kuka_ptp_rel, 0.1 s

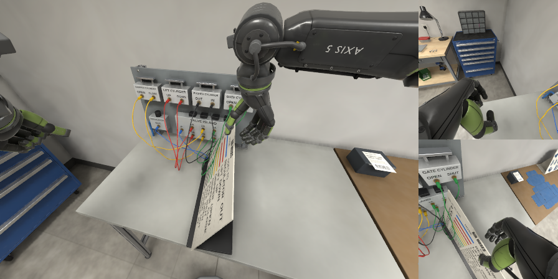R joints 128 28 -99 103 -69 98 -31, 420 -79 1200, 3 44 -90, 26 -87 -42, 36, tips 15 21 124, 20 73 126, 4 72 125, -13 72 121, -27 74 109. L joints 154 75 -122 131 -102 104 -41, 400 369 1211, 52 -18 -84, -14 -98 13, 15, tips 17 -26 107, 17 -68 108, 6 -43 74, -10 -40 66, -22 -39 60. Torso joints 463. Base. Camera 107 0 1441, 76 -1 -65, -2 -100 0

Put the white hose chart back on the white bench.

R: PTP_REL {A1 0.16, A2 -2.85, A3 -2.26, A4 -3.12, A5 1.85, A6 1.40, A7 2.68}
R: GRIP(35.9)
R: SET_index({index_x 0.8, index_y -0.7, index_z -1.0})
L: PTP_REL {A1 -0.07, A2 0.07, A3 -0.06, A4 0.15, A5 -0.10, A6 -0.04, A7 0.11}
L: GRIP(15.2)
SET_torso({t1 1.0})
